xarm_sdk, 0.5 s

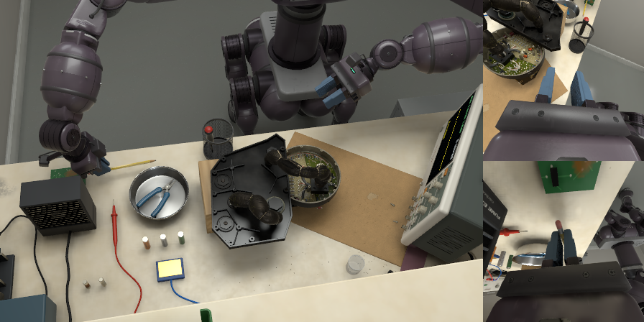R 603 -665 56, -4 33 -94, -99 -12 0, 7. L 566 -93 196, 23 -85 -46, -96 -26 0, 30. Camera 1289 -452 1138, -51 11 -85, 17 99 3
right.set_servo_cartesian([603.2, -664.9, 55.7, -179.8, 19.3, -83.0])
right.set_gripper_position(62)
left.set_servo_cartesian([565.6, -92.5, 196.1, -179.4, -62.3, -75.3])
left.set_gripper_position(273)

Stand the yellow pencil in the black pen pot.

right.set_servo_cartesian([601.2, -598.1, 152.0, -176.7, -4.0, -75.6])
right.set_gripper_position(0)
left.set_servo_cartesian([565.5, -92.3, 195.4, -179.6, -62.3, -75.2])
